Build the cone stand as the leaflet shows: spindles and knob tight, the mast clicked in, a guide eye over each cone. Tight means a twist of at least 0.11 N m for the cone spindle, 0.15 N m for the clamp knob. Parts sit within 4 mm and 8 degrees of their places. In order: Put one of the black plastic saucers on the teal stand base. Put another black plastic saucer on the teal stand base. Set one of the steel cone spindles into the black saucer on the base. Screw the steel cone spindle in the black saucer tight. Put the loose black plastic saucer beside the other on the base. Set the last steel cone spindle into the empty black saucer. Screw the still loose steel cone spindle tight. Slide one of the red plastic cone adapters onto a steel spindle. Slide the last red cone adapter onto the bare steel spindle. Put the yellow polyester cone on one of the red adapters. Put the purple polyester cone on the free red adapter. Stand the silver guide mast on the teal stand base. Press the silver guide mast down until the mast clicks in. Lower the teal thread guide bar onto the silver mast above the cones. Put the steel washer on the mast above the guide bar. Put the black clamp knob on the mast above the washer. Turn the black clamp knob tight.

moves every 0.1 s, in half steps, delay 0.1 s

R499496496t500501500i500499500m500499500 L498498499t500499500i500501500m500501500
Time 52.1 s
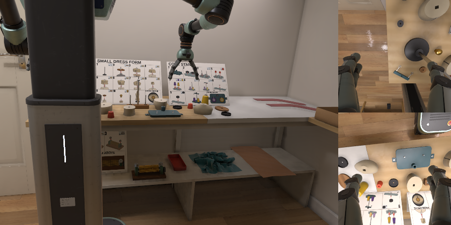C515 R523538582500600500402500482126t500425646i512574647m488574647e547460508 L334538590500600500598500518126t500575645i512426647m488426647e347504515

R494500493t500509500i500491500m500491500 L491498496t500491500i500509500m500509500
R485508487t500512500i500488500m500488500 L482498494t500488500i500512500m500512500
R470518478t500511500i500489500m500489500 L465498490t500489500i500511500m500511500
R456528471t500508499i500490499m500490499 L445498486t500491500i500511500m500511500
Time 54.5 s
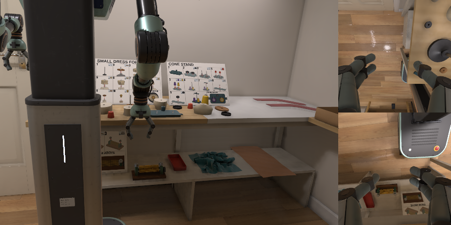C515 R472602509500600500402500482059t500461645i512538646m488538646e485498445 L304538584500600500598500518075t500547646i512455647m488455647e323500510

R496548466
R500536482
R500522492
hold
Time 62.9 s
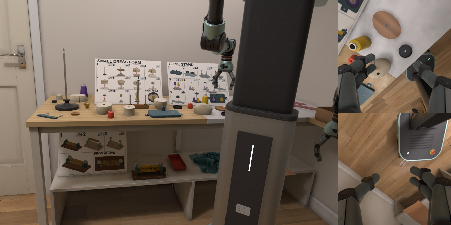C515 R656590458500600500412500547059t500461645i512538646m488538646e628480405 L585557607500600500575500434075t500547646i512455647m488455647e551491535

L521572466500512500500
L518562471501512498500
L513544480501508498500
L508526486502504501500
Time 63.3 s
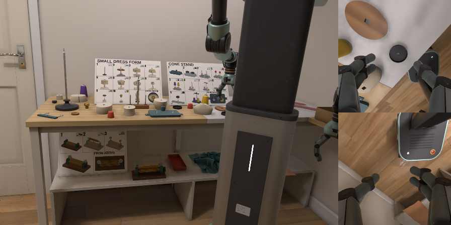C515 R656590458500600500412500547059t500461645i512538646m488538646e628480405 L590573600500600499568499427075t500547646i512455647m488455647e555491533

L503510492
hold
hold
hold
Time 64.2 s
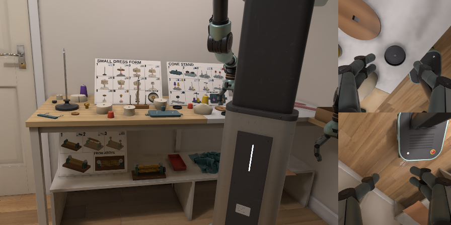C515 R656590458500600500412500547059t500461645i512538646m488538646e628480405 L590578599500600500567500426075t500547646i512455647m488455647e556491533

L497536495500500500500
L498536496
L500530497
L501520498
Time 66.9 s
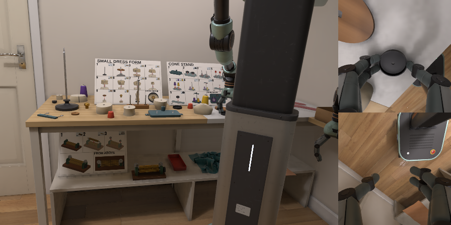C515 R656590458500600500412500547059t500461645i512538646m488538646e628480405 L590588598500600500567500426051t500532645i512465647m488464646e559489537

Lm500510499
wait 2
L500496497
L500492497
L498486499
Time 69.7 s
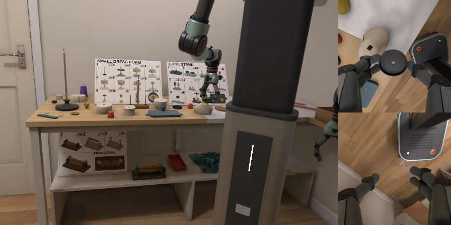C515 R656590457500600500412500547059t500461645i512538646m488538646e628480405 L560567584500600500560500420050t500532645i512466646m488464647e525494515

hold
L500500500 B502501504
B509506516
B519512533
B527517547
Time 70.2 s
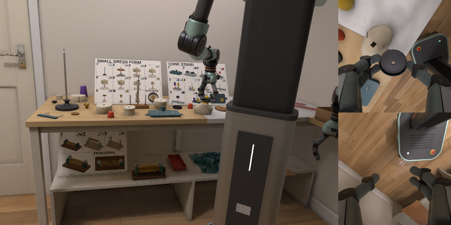C515 R656590464500600501410499543059t500461645i512538646m488538646e630480411 L554566586500600500564500423050t500532645i512466646m488464647e522494516

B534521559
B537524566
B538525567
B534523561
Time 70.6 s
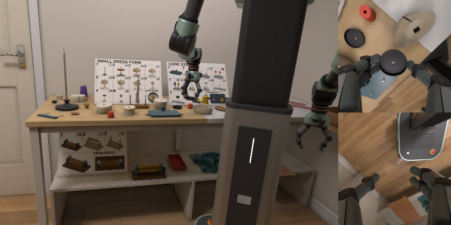C515 R652590497500600500403500525059t500461645i512538646m488538646e637480438 L529567598500600500577500436050t500532645i512466646m488464647e511494521

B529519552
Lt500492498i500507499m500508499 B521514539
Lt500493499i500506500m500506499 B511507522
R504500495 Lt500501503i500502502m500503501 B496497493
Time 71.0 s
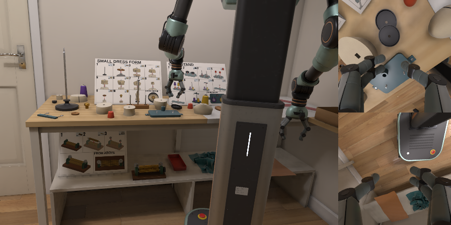C515 R645590515500600499401500513059t500461645i512538646m488538646e638480455 L511568601501600500584499446026t500519642i512476645m488475645e503494522

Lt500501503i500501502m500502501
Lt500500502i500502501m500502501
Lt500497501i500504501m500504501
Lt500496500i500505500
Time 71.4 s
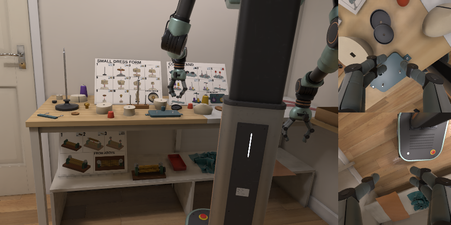C515 R648591510499600500401499516059t500461645i512538646m488538646e638480452 L517566598500600500583500444024t500519645i512479647m488478646e505494522

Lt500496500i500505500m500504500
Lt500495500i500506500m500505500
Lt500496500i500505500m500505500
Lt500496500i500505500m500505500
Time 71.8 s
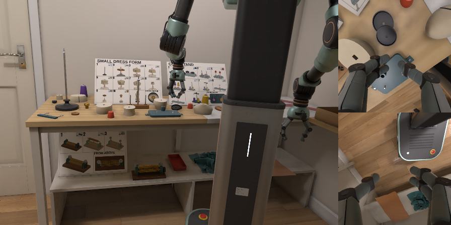C515 R647590512500600500401500516059t500461645i512538646m488538646e638480452 L515568600500600500583499444013t500514645i512485647m488483647e505494523

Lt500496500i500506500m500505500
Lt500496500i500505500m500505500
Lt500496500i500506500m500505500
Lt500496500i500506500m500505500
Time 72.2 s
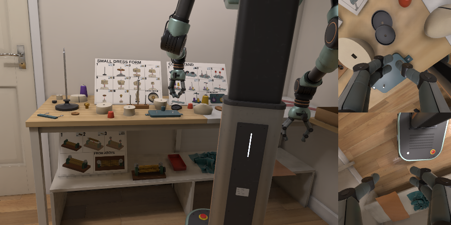C515 R648590511500600500401500516059t500461645i512538646m488538646e638480452 L516567600500600500583500444003t500509645i512490647m488488647e505494523

Lt500496500i500506500m500506500
Lm500506500
L500498500502502499500t500508500i500493499m500495499
L500498507504506500500t500517500i500484499m500485499
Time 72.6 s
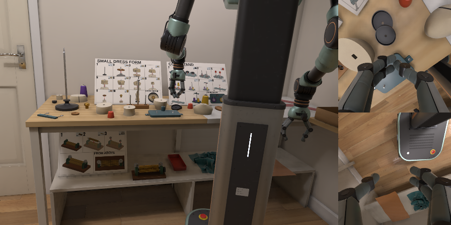C515 R648590511500600500401500516059t500461645i512538646m488538646e638480452 L516567600501600500582500443000t500507645i512494647m488493647e505494523

L500500514508514497500t500524500i500477500m500477500
L500502526512524497500t500527500i500473500m500473500
L501504535519532497500t500523500i500475500m500476500
L501512538525538498500
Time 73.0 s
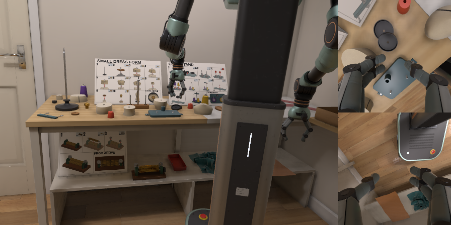C515 R648590511500600500401500516059t500461645i512538646m488538646e638480452 L516568606503600509572504431053t500536646i512467647m488466647e504493523

L501522531525540498500
L501526516522534500500t500503500
L499528506518528502500
L499522498514518500500
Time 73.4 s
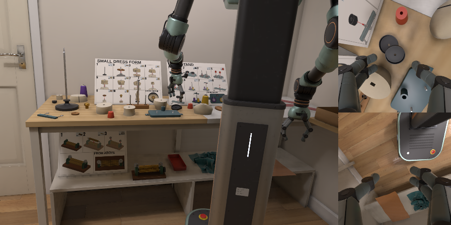C515 R648590511500600500401500516059t500461645i512538646m488538646e638480452 L516574611508597524551517416068t500543646i512458646m488458646e503493521

L501512497509510499500
hold
hold
L500506500500500500500
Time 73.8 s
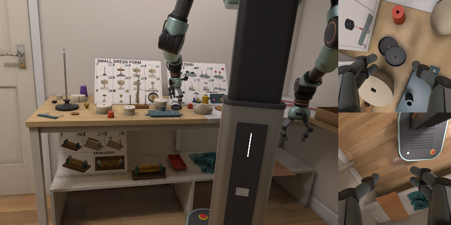C515 R648590511500600500401500516059t500461645i512538646m488538646e638480452 L516575611509596527547520414068t500543646i512458646m488458646e503493520

L501514502
L502520503
L502528503503502501500
L503532505
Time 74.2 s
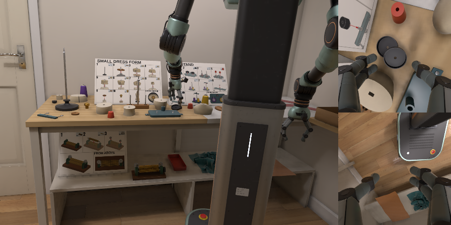C515 R648590511500600500401500516059t500461645i512538646m488538646e638480452 L516580611509596528547520414068t500543646i512458646m488458646e505494522

L502534503500500500500
L502526503
L501516502
L500508500
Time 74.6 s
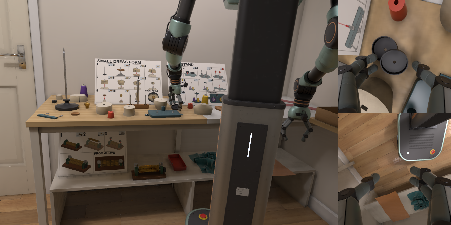C515 R648590511500600500401500516059t500461645i512538646m488538646e638480452 L517586612510596528547520414069t500543646i512458646m488458646e507494525

L500506500
hold
L500506500
hold
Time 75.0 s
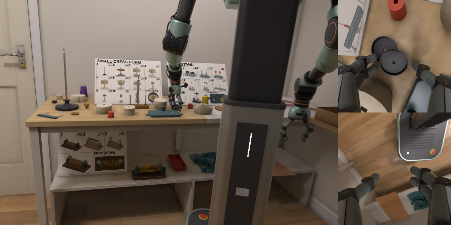C515 R648590511500600500401500516059t500461645i512538646m488538646e638480452 L517586612510596527547520414068t500543645i512458646m488458646e507494526

L500506500
Lt500496500i500504500m500504500
Lt500495500i500505500m500505500
L500504500t500495500
Lt500495500i500505500m500505500
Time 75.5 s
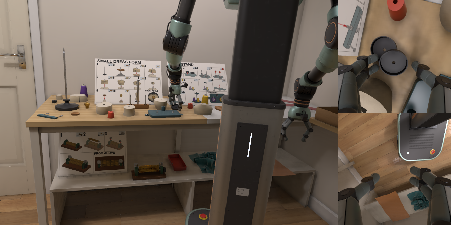C515 R648590511500600500401500516059t500461645i512538646m488538646e638480452 L517586612510596527547519414063t500541645i512462646m488462646e507494526

Lt500495500i500505500m500505500
Lt500495500i500505500m500505500
L497502499t500495500i500505500m500505500
Lt500495500i500505500m500505500
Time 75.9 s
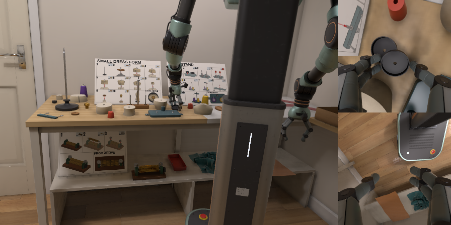C515 R648590511500600500401500516059t500461645i512538646m488538646e638480452 L517586612510596527547520414054t500538645i512467646m488466646e508494526

Lt500500501i500505500m500499500
Li500500501m500500501
Lt500496500i500502500m500502500
Lt500492499i500504499m500506499
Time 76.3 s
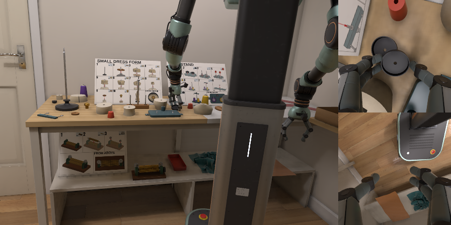C515 R648590511500600500401500516059t500461645i512538646m488538646e638480452 L517586612510596527547520414054t500538646i512468647m488466647e507494526

Lt500491499i500506499
Lt500491499i500506499m500507499
hold
Li500506499
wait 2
L500498500
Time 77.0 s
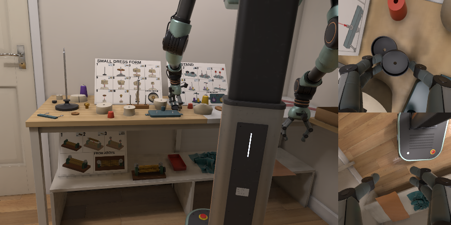C515 R648590511500600500401500516059t500461645i512538646m488538646e638480452 L517586612510596527547520414051t500536645i512469647m488468647e507494525

L500494500
L500488500
L499478498
L501470497
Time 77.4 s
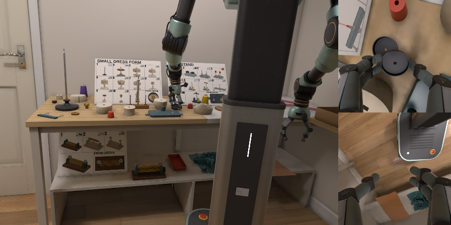C515 R648590511500600500401500516059t500461645i512538646m488538646e638480452 L516584612509596528547520414051t500536646i512469647m488468647e507494524

L502464492498502501500
L502458482495506503500
L506462458492508505500
L510474434491510504500
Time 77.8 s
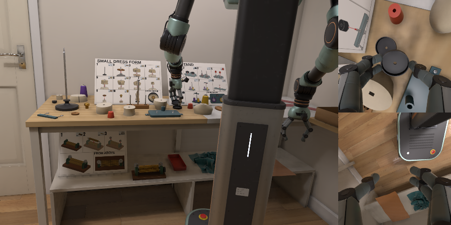C515 R648590511500600500401500516059t500461645i512538646m488538646e638480452 L517576608508597524543518412051t500536646i512469647m488468647e504493519

L506484413489512505500
L495494401487512506500
L475498406487512506500
L450500416486514504500
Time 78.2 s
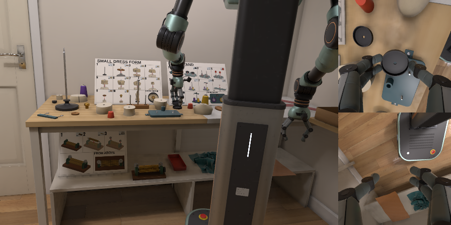C515 R648590511500600500401500516059t500461645i512538646m488538646e638480452 L515574588506599515535512407051t500536646i512469647m488468647e499490505

L424500435486514504500
L411500458486514504500
L414502477488512503500
L424502485489510502500
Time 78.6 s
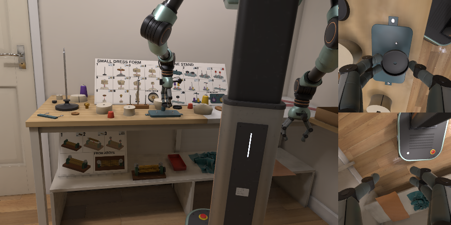C515 R647590511500600500401500516059t500461645i512538646m488538646e638480452 L497574577504600505524504403051t500536646i512469647m488468647e483482503

L447504492492506503500
L469508496494504502500
L487504499
hold
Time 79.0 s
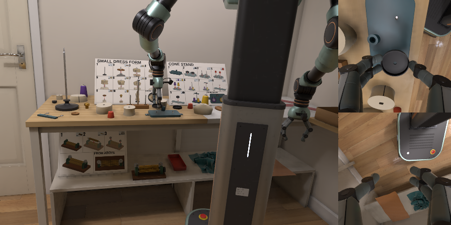C515 R647590511500600500401500516059t500461645i512538646m488538646e638480452 L489575576503600500521500402051t500536646i512469647m488468647e479480506

hold
L500500500
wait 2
L502504499
L504510500
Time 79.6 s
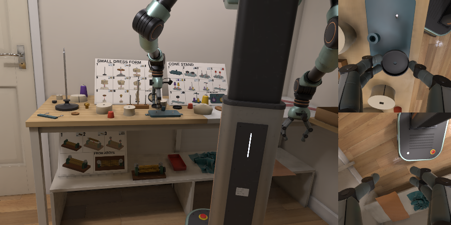C515 R647590511500600500401500516059t500461645i512538646m488538646e638480452 L489576576503600500521500402051t500536646i512469647m488468647e479480506

L504516500
L503520501
L503516501
L503510501
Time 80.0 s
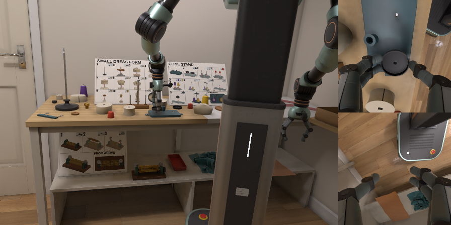C515 R647590511500600500401500516059t500461645i512538646m488538646e638480452 L490580576503600500521500402051t500536646i512469647m488468647e482482507

L500506500
hold
L499502498
L499504498
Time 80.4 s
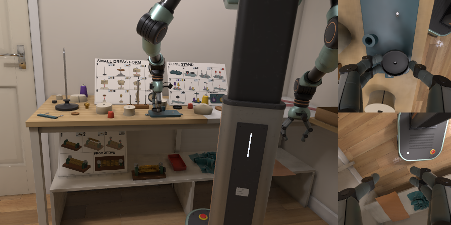C515 R647590511500600500401500516059t500461645i512538646m488538646e638480452 L489581576503600500521500402051t500536646i512469647m488468647e483483507

L500504500
L503504501
L502506499
L500508500
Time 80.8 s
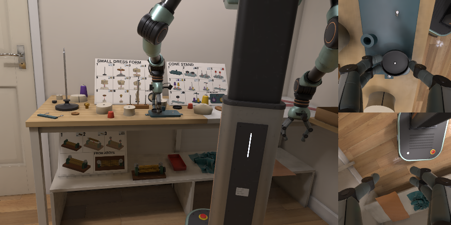C515 R647590511500600500401500516059t500461645i512538646m488538646e638480452 L489583576503600500521500402051t500536646i512469647m488468647e484483508

L501510502
L501510502
hold
hold
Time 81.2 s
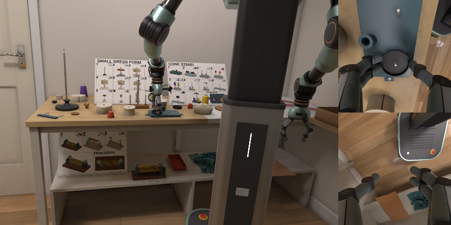C515 R648590511500600500401500516059t500461645i512538646m488538646e638480452 L489584576503600501521500402051t500536646i512469647m488468646e485484508

Lt500493499i500504499m500504500
Lt500498500i500502500m500501500
Lt500501500i500499500m500499500
Lt500502500i500498500m500498500
Lt500503500i500496500m500496500
Lt500504500i500495500m500495500
Lt500507500i500491500m500490500
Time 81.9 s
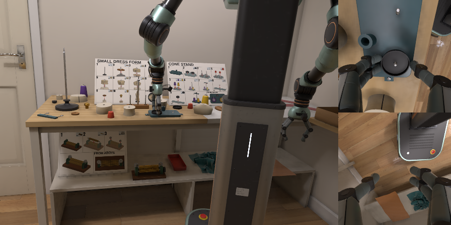C515 R648590511500600500401500516059t500461645i512538646m488538646e638480452 L489584576503600500521500402057t500540646i512466647m488466646e485484508

L502500499t500504500m500489500
Lt500501500i500493500m500489500
Li500495500
Lm500495501
